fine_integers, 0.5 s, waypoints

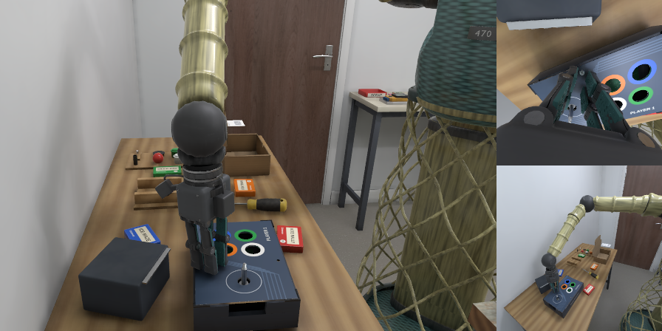R 826 -228 83, -1 7 -100, -99 -14 0, 17. Base. Camera 1232 181 495, -72 -58 -38, -64 77 3
82633,-22766,8325,-23386,20270,829,1747,0,0,0

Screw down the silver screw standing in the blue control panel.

81376,-23611,8235,-30169,8086,1047,1750,2,1,8
